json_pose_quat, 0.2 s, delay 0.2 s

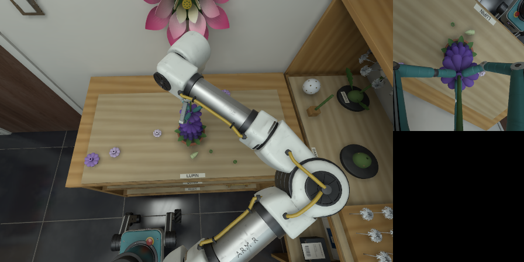R 565 -305 980, 0 0 -100, -9 100 0, 13, tips 0 -12 167, 12 7 167, -11 6 168. Base. Camera 230 -296 1587, 40 -4 -91, -5 -100 2
{"arm": {"position": [0.565, -0.305, 0.980], "rotation": [0.001, -0.046, 0.999, 0.001], "gripper": 0.013, "thumb": [0.000, -0.012, 0.167], "index": [0.012, 0.007, 0.167], "middle": [-0.011, 0.006, 0.168]}, "base": [0.000, 0.000, 0.000]}

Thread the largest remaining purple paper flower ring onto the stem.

{"arm": {"position": [0.566, -0.304, 1.029], "gripper": 0.016, "thumb": [0.000, -0.015, 0.167], "index": [0.014, 0.008, 0.168], "middle": [-0.013, 0.007, 0.168]}}
